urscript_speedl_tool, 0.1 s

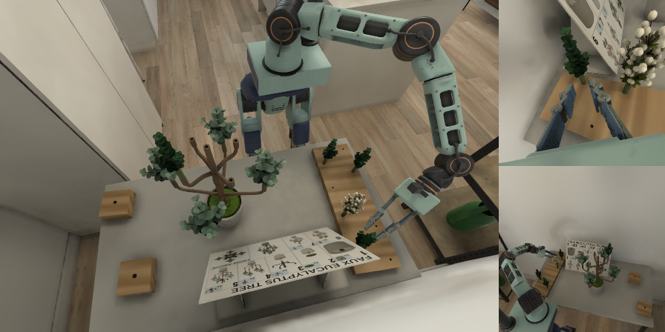R 375 741 202, -62 62 -48, -62 -1 79, 31. Base. Camera 843, -3 86 51, 100 3 0

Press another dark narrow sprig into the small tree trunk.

speedl(in_tool([0.001, 0.003, 0.052, 0.03, 0.04, 0.04]), a=5)
rq_move(198)
set_base([0.000, 0.000, 0.00])
